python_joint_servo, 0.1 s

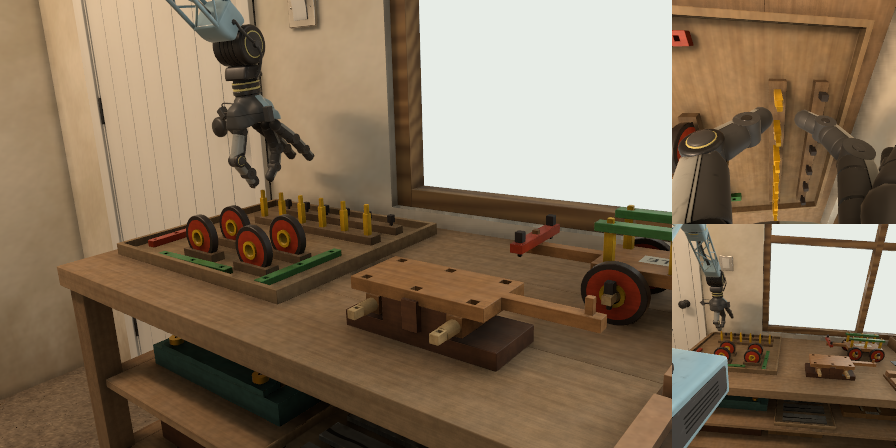R joints -24 56 -6 76 6 43 8, 846 281 939, 9 1 -100, 98 15 9, 24, tips 0 -25 176, 30 124 157, 0 22 178, -30 124 157. Torso joints 603. Camera 123 -890 1181, 60 76 -26, 77 -63 -6
arm.servo_j([-0.417, 0.976, -0.111, 1.325, 0.100, 0.755, 0.142])
arm.gripper.move(0.024)
arm.move_thumb(0.000, -0.025, 0.176)
arm.move_index(0.030, 0.124, 0.157)
arm.move_middle(0.000, 0.022, 0.178)
arm.move_ring(-0.030, 0.124, 0.157)
torso.move(0.603)

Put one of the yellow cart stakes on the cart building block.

arm.servo_j([-0.413, 1.013, -0.106, 1.327, 0.102, 0.713, 0.140])
arm.move_middle(0.000, 0.023, 0.178)
